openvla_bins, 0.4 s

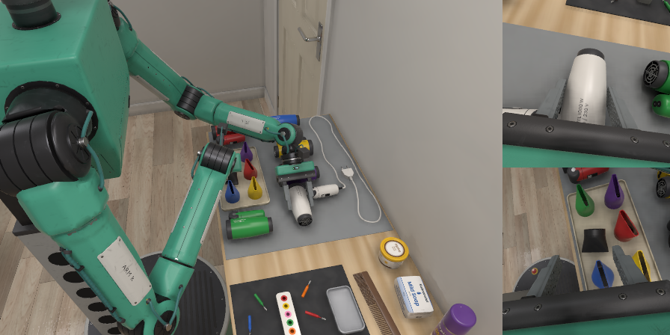R -85 1 1071, -2 9 100, 100 -9 3, 70. L 145 108 1066, 16 99 -5, -99 15 -8, 55. Camera 865, -5 -71 -70

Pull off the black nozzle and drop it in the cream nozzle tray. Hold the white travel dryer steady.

113 133 82 128 128 128 163 128 128 128 128 128 128 105
